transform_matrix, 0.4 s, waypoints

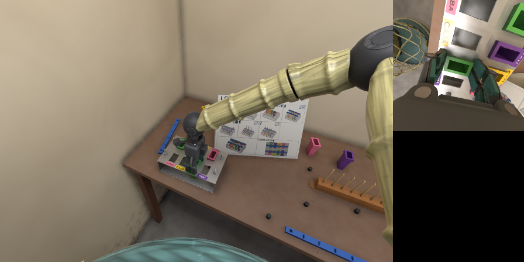R 571 214 102, 0 1 -100, 100 -5 0, 61. Base. Camera 126 30 778, 66 26 -71, 37 -93 0
matrix: 0.050 0.999 -0.003 0.571 0.999 -0.050 0.006 0.214 0.006 -0.003 -1.000 0.102; gripper: 0.061
base: 0.000 0.000 0.000

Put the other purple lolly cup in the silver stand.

matrix: 0.051 0.999 -0.001 0.571 0.999 -0.051 0.009 0.214 0.009 -0.002 -1.000 0.121
